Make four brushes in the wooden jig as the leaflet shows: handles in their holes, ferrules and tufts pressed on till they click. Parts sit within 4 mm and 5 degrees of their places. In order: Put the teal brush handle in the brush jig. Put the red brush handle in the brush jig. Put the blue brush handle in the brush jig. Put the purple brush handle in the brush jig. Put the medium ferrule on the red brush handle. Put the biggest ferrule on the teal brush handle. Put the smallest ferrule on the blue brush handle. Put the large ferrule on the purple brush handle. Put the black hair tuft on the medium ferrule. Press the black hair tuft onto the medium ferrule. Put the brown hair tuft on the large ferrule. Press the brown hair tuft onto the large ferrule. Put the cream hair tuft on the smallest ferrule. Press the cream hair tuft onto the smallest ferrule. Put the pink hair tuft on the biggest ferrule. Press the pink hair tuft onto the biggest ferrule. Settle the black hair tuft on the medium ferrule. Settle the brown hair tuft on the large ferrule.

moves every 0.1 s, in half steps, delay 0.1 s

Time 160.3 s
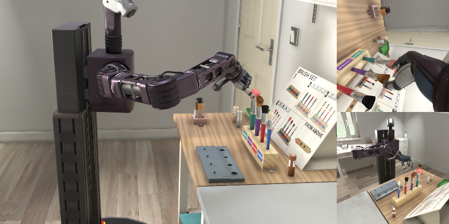C519 R574605608572570504494500600027t513512605i513567605m505536563r492534556l482533550e498586541

R517512502500486500500
R531522500500480500500e519514513
R538528499500476500500
R537528503499482498500
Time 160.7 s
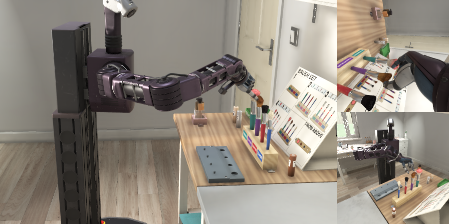C519 R578608608571570511485500599027t513512605i513567605m505536563r492534556l482533550e500588543

R531524506
R518514506
R505506503500500500500
hold
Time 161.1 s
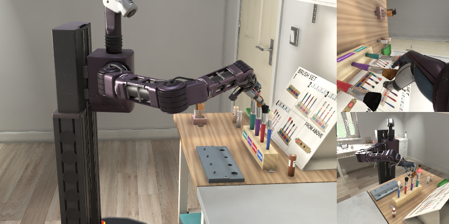C519 R584613609570569515479500598027t513512605i513567605m505536563r492534556l482533550e504591546

Rt500505500i500495500
hold
Rt500505500i500495500
Rt500504500i500494500
Rt500504500i500494500
